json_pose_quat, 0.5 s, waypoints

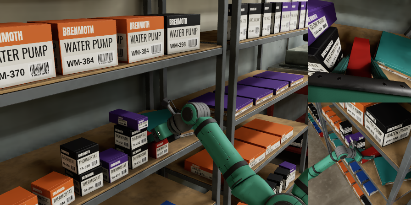R 235 -732 33, 0 -82 -58, -100 0 0, 69. Camera 1070 62 534, -71 -64 -29, -66 75 -2
{"arm": {"position": [0.235, -0.732, 0.033], "rotation": [0.325, 0.628, -0.628, 0.326], "gripper": 0.069}}

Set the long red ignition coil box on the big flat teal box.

{"arm": {"position": [0.218, -0.734, 0.084], "rotation": [0.326, 0.628, -0.626, 0.328], "gripper": 0.065}}
